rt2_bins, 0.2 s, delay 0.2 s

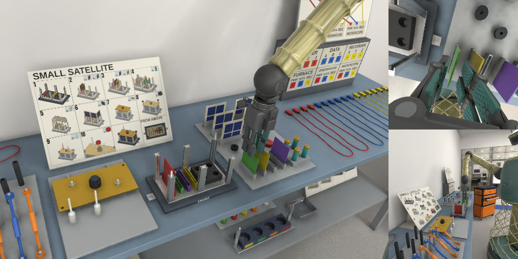R 580 -203 914, 0 0 -100, -45 -89 0, 24. Camera 333 580 1518, 42 -70 -57, -82 -56 9

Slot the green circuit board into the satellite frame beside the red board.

0 128 128 127 128 128 128 200
